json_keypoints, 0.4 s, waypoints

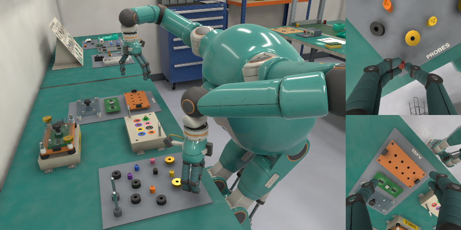R 390 -292 940, 0 0 -100, -71 71 0, 110, tips 0 -64 146, 12 63 147, -12 63 147. L 336 347 836, 4 5 -100, -63 -77 -7, 5, tips 0 11 145, 12 -12 146, -12 -11 146. Base. Camera 520 891 1347, -21 -86 -46, -96 26 -5
{"right": {"points": [389.7, -291.9, 1060.1, 435.5, -338.1, 940.1, 343.7, -246.5, 940.0], "thumb": [0.0, -64.0, 145.6], "index": [11.5, 62.8, 147.0], "middle": [-11.5, 62.8, 147.0]}, "left": {"points": [330.6, 341.2, 956.2, 328.0, 337.6, 835.7, 343.6, 356.7, 837.3], "thumb": [0.0, 10.7, 144.9], "index": [11.5, -11.8, 146.0], "middle": [-11.5, -10.6, 146.2]}, "base": [0.0, 0.0, 0.000]}

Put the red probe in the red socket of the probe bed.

{"right": {"points": [389.6, -292.1, 1060.1, 435.4, -338.3, 940.2, 343.6, -246.7, 940.0], "thumb": [0.0, -63.9, 145.8], "index": [11.5, 63.0, 147.0], "middle": [-11.5, 63.0, 147.0]}, "left": {"points": [342.7, 290.6, 1022.7, 341.5, 288.8, 902.3, 354.1, 304.3, 903.6], "thumb": [0.0, 6.6, 144.0], "index": [11.5, -8.9, 145.0], "middle": [-11.5, -7.8, 145.3]}}
